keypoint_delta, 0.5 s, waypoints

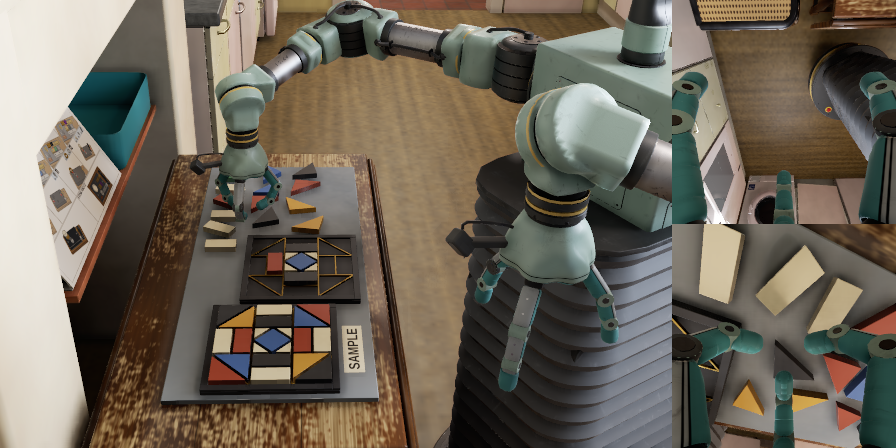R -167 805 1365, 0 100 -1, 11 1 99, 41, tips 0 -29 133, 25 14 133, -25 14 133. L 218 547 679, 0 100 0, -51 0 86, 142, tips 0 82 147, 71 -41 147, -71 -41 147. Base. Camera 1600, 1 52 85, 100 -1 0

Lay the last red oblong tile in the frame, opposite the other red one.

R455514595473499505526499496t500500500i500500500m499500501 L500500500 B500500500
